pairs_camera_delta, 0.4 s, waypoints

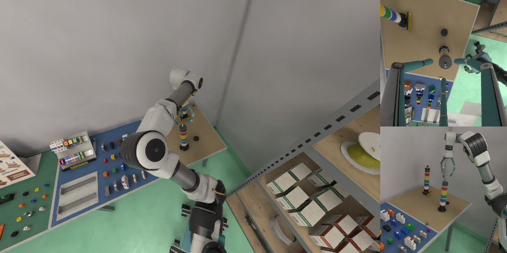R -47 -40 795, 0 61 79, 14 78 -61, 64, tips 0 -38 199, 33 20 199, -33 19 199. Base. Head -74 53. Camera 948, 0 -60 -80

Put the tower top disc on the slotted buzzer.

position x=+10 y=-18 z=+83 rotation rx=+0.3 ry=+4.0 rz=+5.1 grip=+1 thumb thumb_x=+0 thumb_y=+0 thumb_z=+1 index index_x=+0 index_y=+0 index_z=+0 middle middle_x=+0 middle_y=+1 middle_z=+1 | base forward=+0 left=+0 turn_left=+0.0
